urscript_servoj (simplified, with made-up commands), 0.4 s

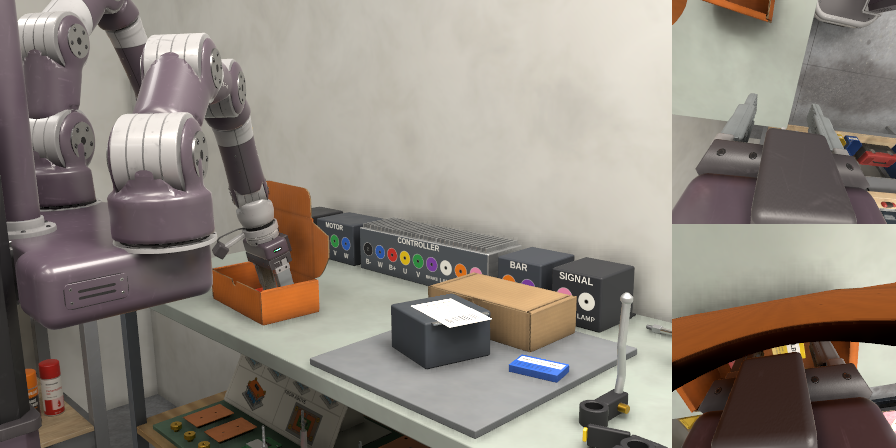R joints -44 48 40 54 -22 29 68, 453 138 29, 25 -2 -97, -8 -100 0, 62. L joints 35 9 32 104 0 34 -125, 341 383 193, 1 1 -100, -100 2 -1, 73. Torso joints 803. Base. Camera -347 -1039 464, 61 76 -21, 77 -63 -3
right: servoj([-0.7743, 0.8457, 0.6977, 0.9487, -0.3861, 0.5098, 1.1808])
right: rq_move(88)
left: servoj([0.6025, 0.1493, 0.5645, 1.8229, -0.0066, 0.5922, -2.1885])
left: rq_move(57)
set_torso([0.803])
set_base([0.000, 0.000, 0.0000])

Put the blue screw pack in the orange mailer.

right: servoj([-0.7675, 0.5544, 0.7260, 1.1446, -0.3575, 0.5731, 1.1358])
left: servoj([0.6012, 0.1496, 0.5644, 1.8227, -0.0073, 0.5926, -2.1868])
set_base([0.000, 0.000, -0.0001])
